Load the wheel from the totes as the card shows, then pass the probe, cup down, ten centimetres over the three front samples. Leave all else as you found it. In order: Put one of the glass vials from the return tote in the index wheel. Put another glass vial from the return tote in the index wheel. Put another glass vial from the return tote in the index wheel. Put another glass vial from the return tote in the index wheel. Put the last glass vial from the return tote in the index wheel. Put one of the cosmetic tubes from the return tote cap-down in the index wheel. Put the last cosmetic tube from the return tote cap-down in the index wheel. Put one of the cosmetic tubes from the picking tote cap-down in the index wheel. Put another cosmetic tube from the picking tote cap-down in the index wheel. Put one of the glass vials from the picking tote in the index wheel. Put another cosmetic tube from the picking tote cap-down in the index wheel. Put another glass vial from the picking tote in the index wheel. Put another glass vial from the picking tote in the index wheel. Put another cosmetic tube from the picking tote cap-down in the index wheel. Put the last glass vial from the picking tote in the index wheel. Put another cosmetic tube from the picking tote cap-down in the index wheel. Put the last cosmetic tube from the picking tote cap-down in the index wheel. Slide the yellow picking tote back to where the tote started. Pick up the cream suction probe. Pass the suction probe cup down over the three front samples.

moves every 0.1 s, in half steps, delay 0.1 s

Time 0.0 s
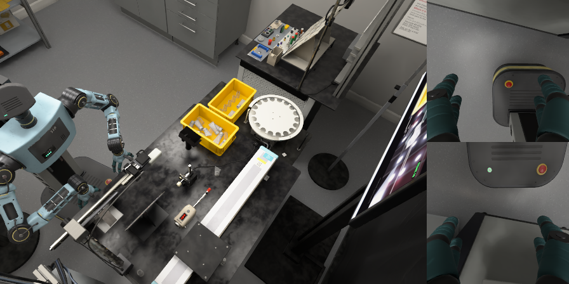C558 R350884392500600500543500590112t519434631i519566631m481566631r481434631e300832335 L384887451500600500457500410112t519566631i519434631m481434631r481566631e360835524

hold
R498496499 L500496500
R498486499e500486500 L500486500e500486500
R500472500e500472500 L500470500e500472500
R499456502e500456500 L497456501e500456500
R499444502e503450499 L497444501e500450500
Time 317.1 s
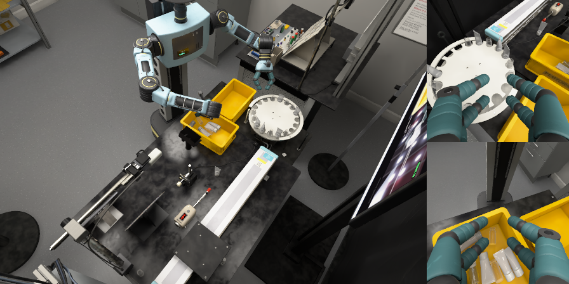C558 R498791485474572564586487549028t518478631i519522631m481522632r481478631e439742472 L578770508503571429400500496024t519520631i519480631m481479631r481521631e578779607

R490590506e507538504
R496578503e513534505
R497576501e513534506
R497568501e513532506
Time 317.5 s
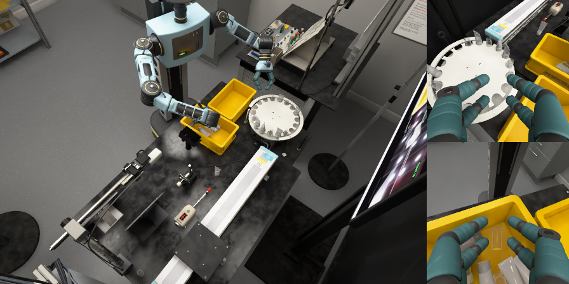C558 R496807487472571565586488550028t518478631i519522631m481522632r481478631e440750473 L578771508503571429400500496024t519520631i519480631m481479631r481521631e578779607

R497562501t500504500i500496500m500495500r500504500e517528506
R497544501t500506500i500495500m500494500r500506500
Ri500495500m500494500
R499506502t500506500i500495500m500494500r500506500
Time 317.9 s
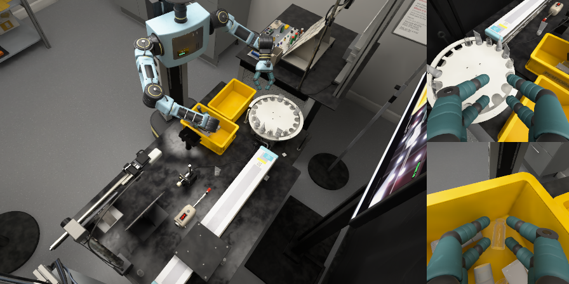C558 R496817487472571565586488550021t518482631i519519631m481518632r481482631e442755474 L578771508503571429400500496024t519520631i519480631m481479631r481521631e578779607

R499502502t500506500i500495500m500498500r500506500
R499502502t500506500i500495500m500499499r500501500
Rt500506500i500495500
Rt500506500i500495500
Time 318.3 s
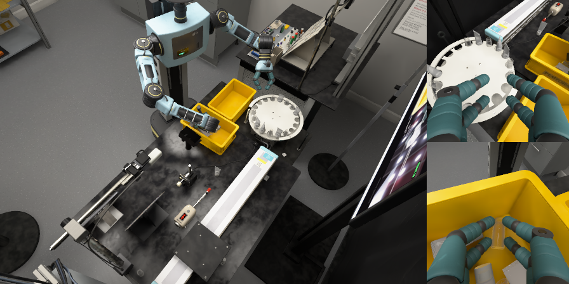C558 R496817487472571565586488550008t518489631i519514631m481517632r481483632e442755474 L578771508503571429400500496024t519520631i519480631m481479631r481521631e578779607

Rt500506500i500495500
Ri500495500
Ri500495500
Rt500502499i500497499m500497499r500504499
Rt500504498i500495497m500494498r500506498
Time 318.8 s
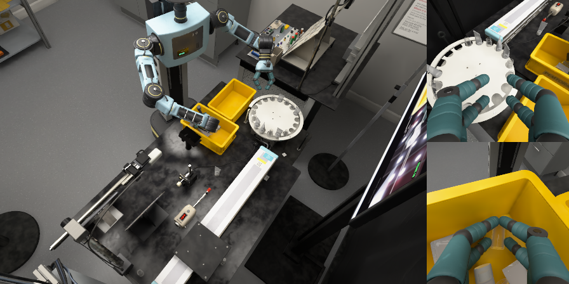C558 R496817487472571565586488550000t518495632i519508632m481517631r481482631e442755474 L578771508503571429400500496024t519520631i519480631m481479631r481521631e578779607

hold
Rt500504498m500494498r500507498
Ri500495498
hold
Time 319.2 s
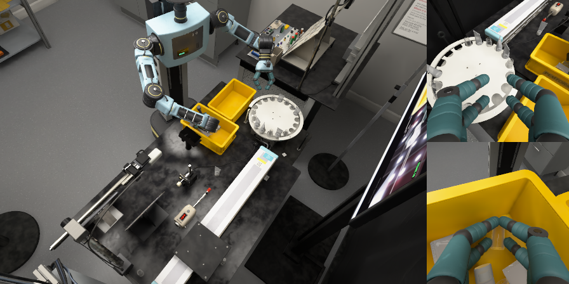C558 R496817487472571565586488550000t518496631i519508631m481516631r481483631e442755474 L578771508503571429400500496024t519520631i519480631m481479631r481521631e578779607

R499500502
R499484502
R499462502
R499432502
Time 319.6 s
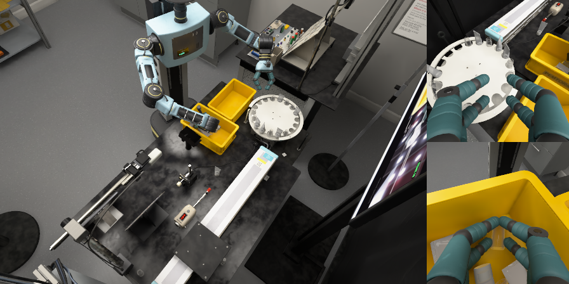C558 R496816487472571565586488550000t518496631i519508631m481516631r481484631e442755474 L579771508503571429400500496024t519520631i519480631m481479631r481521631e578779607

R497410501i500495498
R497410501
R497424501e500466496
R499452502i500496498
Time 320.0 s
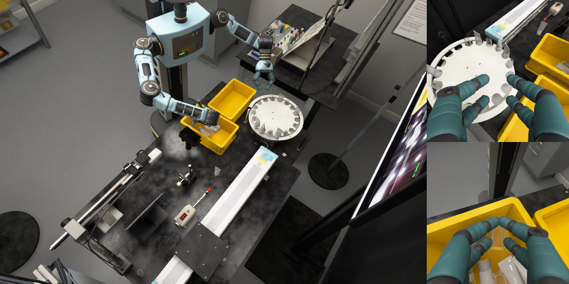C558 R496801487472571564586488550000t518496631i519508631m481516631r481484631e439748472 L578770508503571429400500496024t519520631i519480631m481479631r481521631e578779607

R499474502
Rt500502498
hold
Rt500502499
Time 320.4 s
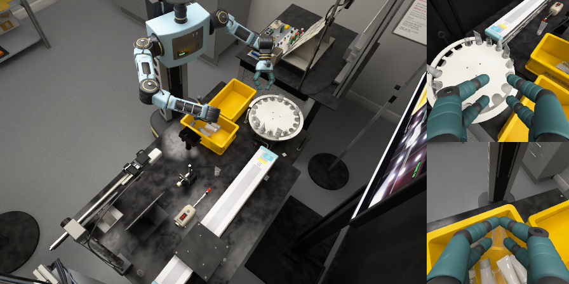C558 R496798487472571565586488550000t518496630i519509631m481516631r481484631e438746472 L579771508503571429400500496024t519520631i519480631m481479631r481521631e578779606

hold
R499484502503502499500 L493492501492508503500
R504464502503504499500 L484484501479520505500
R515446501511516496500 L470472498462536508500
R531440500517528493500 L457462496447550512500
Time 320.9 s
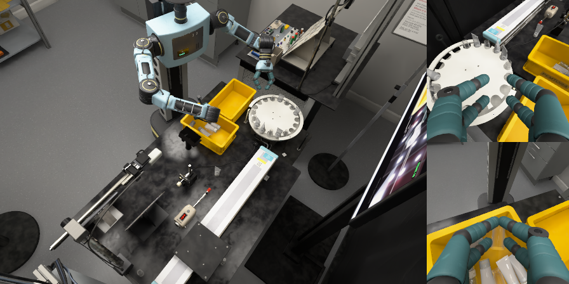C558 R496795487473570566586487549000t518495631i519508630m481516631r481484631e438746472 L577769507499567426400499501024t519520631i519480631m481479631r481521631e578780608

R552440499530546488500 L449452495435560514500
R568438498541562485500 L445448493428566515500t500501500i500498500m500499500r500501500
R580438500550576480500 L446446491425568516500
R587434501553582480500e456554498 L445444488424570518500
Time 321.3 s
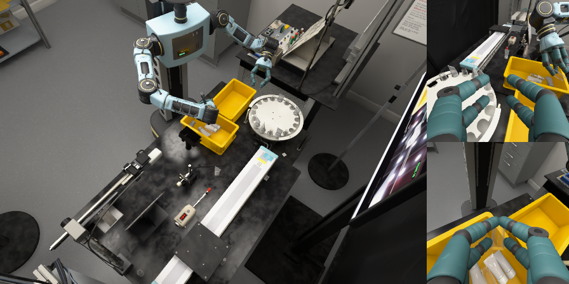C558 R505785487494561579594477525000t518495631i519508630m481516631r481484631e437747472 L569761506467538413406498534024t519520631i519480631m481479631r481521631e572789611

R589434500556586479500e447578503 L444446487427568517500
R590432503556586479500i500497499e444592510 L444448487429566516500
R589434502556584479500t500502499e446598518 L447462485439554514500
R583436504553582480500e453598526 L453478483454542511500
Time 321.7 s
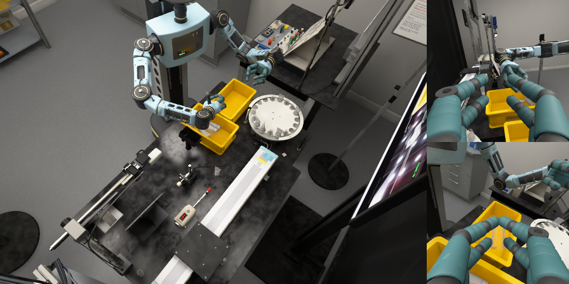C558 R522773487541532585589466470000t518496631i519508631m481516631r481484631e429757472 L559752504432497427427512567027t519521631i519478631m481478631r481522631e563796599

R569446501545568482500e466584528 L458498477470526507500
R552458504535554484500e478566525 L463514475485516504500
R530474502521534488500e489542517 L474516480
R514488503e496524512 L488512489497502501500
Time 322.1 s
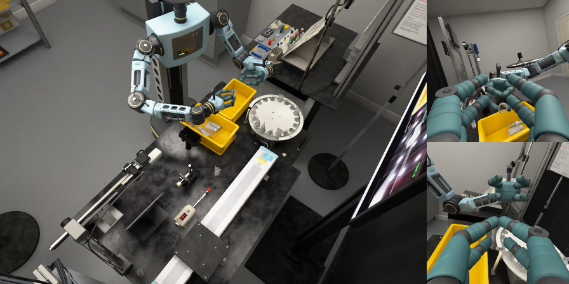C558 R536763487575505566565472429000t518495631i519509631m481516631r481484631e423771476 L551749501419479445441525577027t519521631i519478631m481478631r481522631e558797588

hold
L499500502500500500500
hold
hold
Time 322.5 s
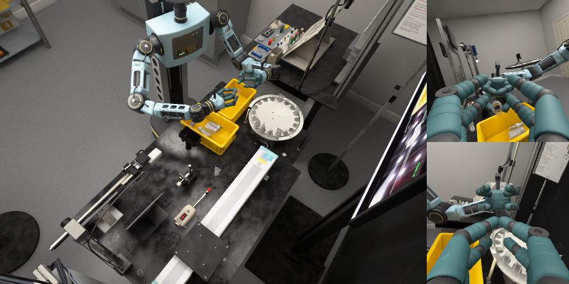C558 R538761487580500560558474423000t518495631i519509631m481516631r481484631e422774477 L549751499419478446442526577027t519521631i519478631m481478631r481522631e557797587

L494510490501506503500
L488522479502512505500
R499498502 L481530470503512508500
L478530473502508505500
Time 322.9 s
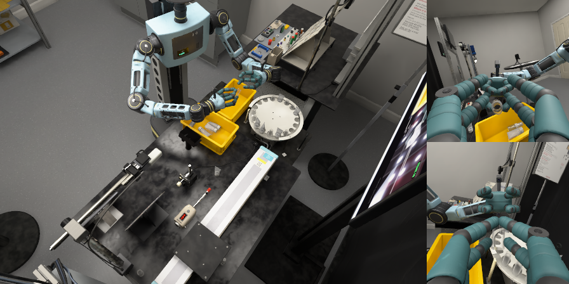C558 R538761487580500560558474423000t518495631i519509631m481516631r481484631e422774477 L549752498417477449444524579027t519521631i519478631m481478631r481522631e556796585

L483520485
hold
L497502501
Lt500494500i500505500m500505500r500494500
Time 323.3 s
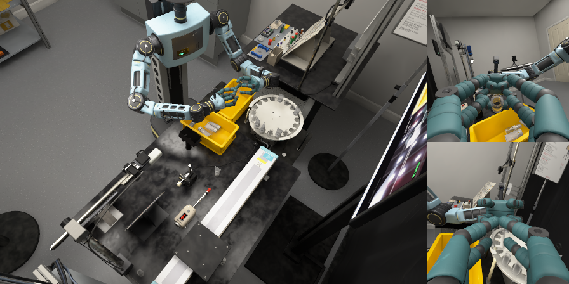C558 R538761487580500560558474423000t518495631i519509631m481516631r481484631e422774477 L546756494416475452446522581027t519521631i519478631m481478631r481522631e554796582

hold
Lt500494500i500505500m500505500r500494500
Lt500494500i500505500m500505500r500494500
Lt500494500i500505500m500505500r500494500
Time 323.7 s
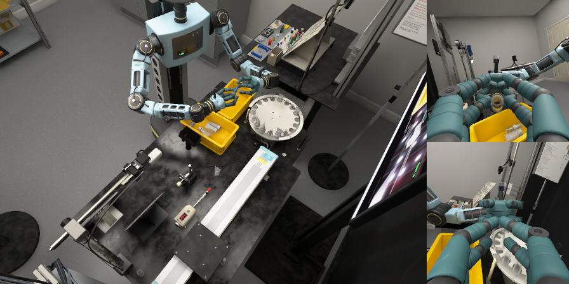C558 R538761487580500560558474423000t518495631i519509631m481516631r481484631e422774477 L546757494416475451446522581017t519516631i519482631m481483631r481517631e554796582

Lt500494500i500505500m500503500r500494500
Lt500494500i500505500m500500499r500499500
Lt500494500i500505500r500500499
Li500505500m500501499
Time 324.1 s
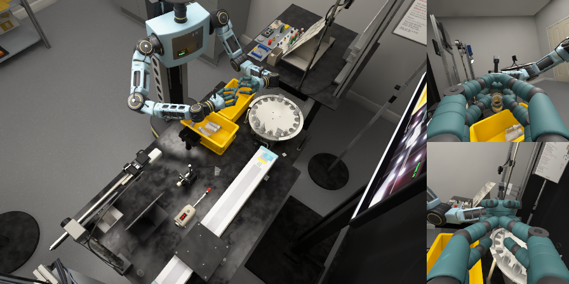C558 R538761487580500560558474423000t518495631i519509631m481516631r481484631e422774477 L546757494416475451446522581005t519509631i519488631m481483632r481514632e554796582

Li500505500
Li500505500m500501500
Lt500496498i500504498m500504499r500494498
Li500505497m500506498r500493498
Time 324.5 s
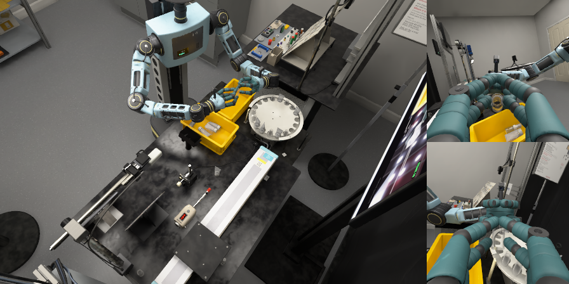C558 R538761487580500560558474423000t518495631i519509631m481516631r481484631e422774477 L546757494416475451446522581000t519506632i519492632m481483631r481515632e554796582

hold
Lr500494498
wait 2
Rt500497500i500501499m500497499r500503499
Rt500487501i500510501m500502500r500498500
Rt500481500i500515500m500506500r500494500
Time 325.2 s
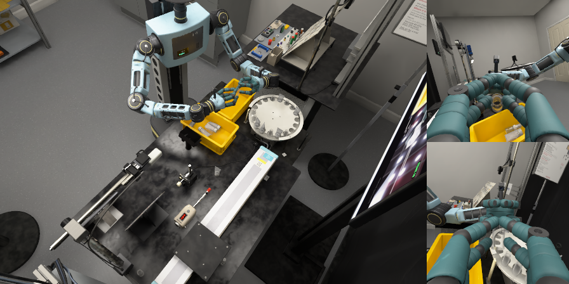C558 R538761487580500560558474423000t518495631i519509631m481516631r481484631e422774477 L546757494416475451446522581000t519504631i519492631m481484631r481514631e554796582

Rt500484500i500514501m500506500r500494500 Li500504498
Rm500505500r500495500
Rt500497500i500503500
Rm500501500r500499500 Li500504498
